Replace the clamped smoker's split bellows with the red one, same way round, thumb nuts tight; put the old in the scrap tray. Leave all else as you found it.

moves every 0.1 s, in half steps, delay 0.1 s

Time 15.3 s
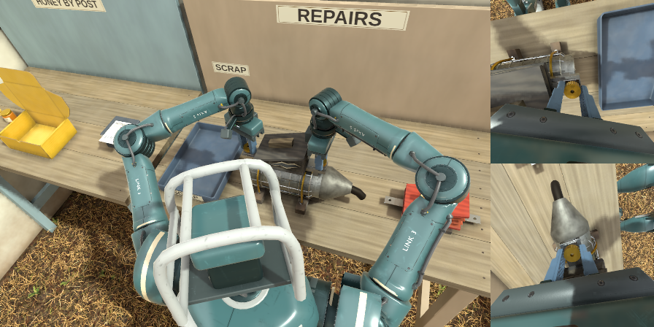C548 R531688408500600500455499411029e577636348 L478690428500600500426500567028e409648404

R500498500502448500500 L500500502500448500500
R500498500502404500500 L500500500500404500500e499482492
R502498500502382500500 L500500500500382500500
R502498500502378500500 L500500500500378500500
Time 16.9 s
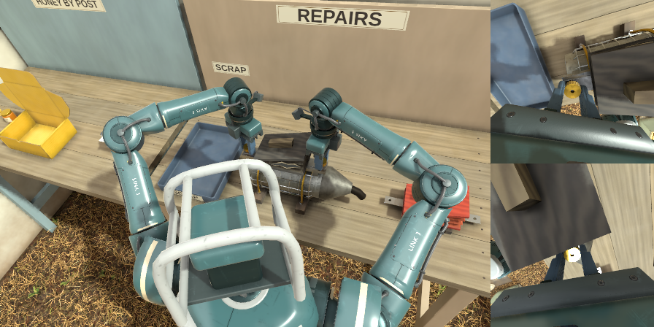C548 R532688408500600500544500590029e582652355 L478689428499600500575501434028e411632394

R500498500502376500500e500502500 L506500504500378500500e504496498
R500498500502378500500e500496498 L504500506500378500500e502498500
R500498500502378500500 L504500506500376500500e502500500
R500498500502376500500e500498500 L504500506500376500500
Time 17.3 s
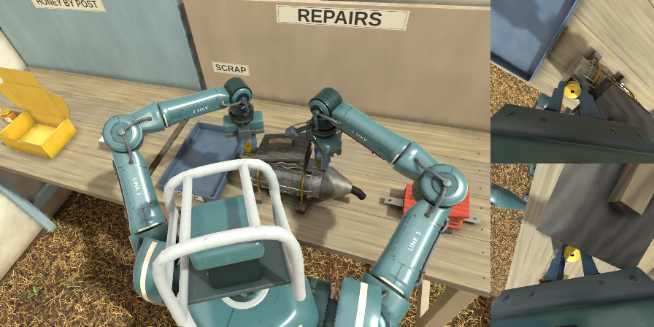C548 R532688408500600500457500590029e582651355 L478689428499600500598501518028e412629393

R500498500500378502500e500496498 L502500506500378500500e502500500
R500498500500378502500 L502500504500378500500e496508506
R500498500502378500500e502498498 L502500504500378500500e500502502
R500498500502386502510e502494496 L502500504500386500510
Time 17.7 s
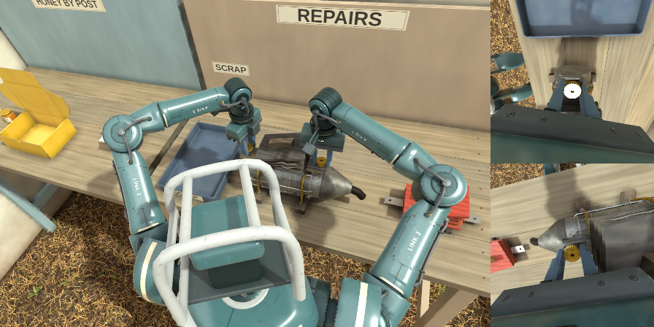C548 R531688408500600499403500523029e582652355 L478689428500600500547500588028e412629393

R502498500500428502508 L502500504500428500508
R502498500500482500500 L500500500498482500500
R500500500500546500500 L500500500500546500500
R498500500498594500500 L500500500500596500500
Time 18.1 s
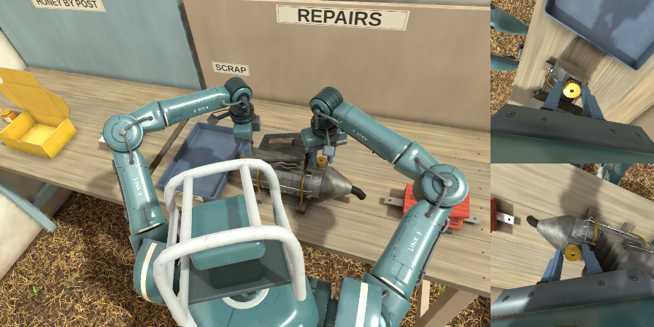C548 R532688408500600500401500486037e582651354 L478689428500600500512500599036e413627391

R500500500498618500500 L498500500502618500500
R500502500498622500500e495476490 L498500500502622500500
R500500500500622500500 L500500500502622500500
R500500500500622500500 L500500500500622500500e495522514
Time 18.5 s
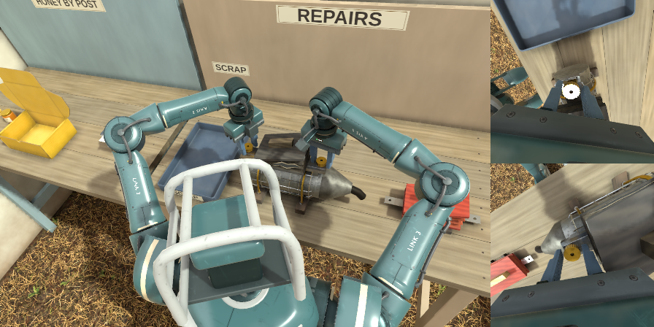C548 R532688408500600500424500565037e581648353 L478689428500600500582500557036e410633395

R500500500498622500500 L500500500500622500500
R500500500498622500500 L500500500502622500500
R498500498498624500500e491474489 L498500500502624500500
R498500500498624500500 L500500500502624498500
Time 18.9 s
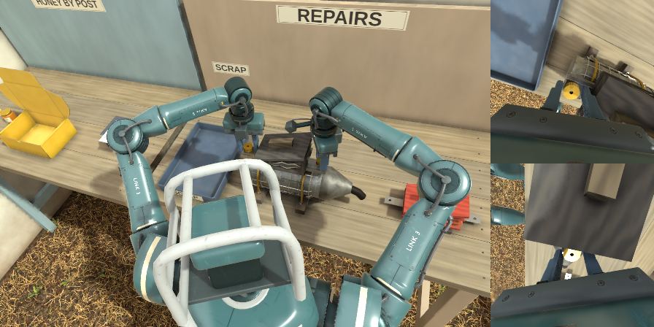C548 R532688408500600500503500600037e580644351 L478689428500600500596500471036e409638399

R500500500498622500500 L500500500500622498500e497518510
R500502500500622500500 L500500500500622500500
R500500498500624500500e489470485 L500500500502624500500
R500500500498622500500 L500500500502622500500
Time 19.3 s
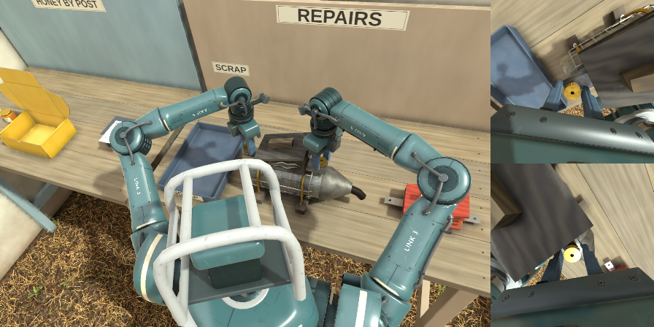C548 R532688408500600500586500551037e578636348 L478689428500600500526500403036e409644402

R500500500498622500500 L498500500502622500500
R500500500498624500500e479470488 L500500500500624500500e499518508
R500500500498622498500 L500500500500622498500
R498500500498622498500 L500500500500622498500
